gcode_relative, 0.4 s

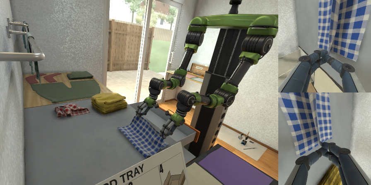R 687 -92 902, 75 0 -67, 67 -1 75, 0, tips 0 -1 143, 12 2 147, -12 -2 145. L 688 143 901, 74 0 -67, -67 0 -74, 0, tips 0 3 144, 12 -1 147, -12 0 147. Base. Camera 1227 550 1382, -59 -72 -36, -80 59 12

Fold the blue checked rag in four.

T1 G91 G1 X6.2 Y0.0 Z4.8 A0.0 B-0.5 C0.5 S0.0
T2 G91 G1 X6.0 Y-1.3 Z4.5 A-0.1 B-0.3 C0.0 S0.0
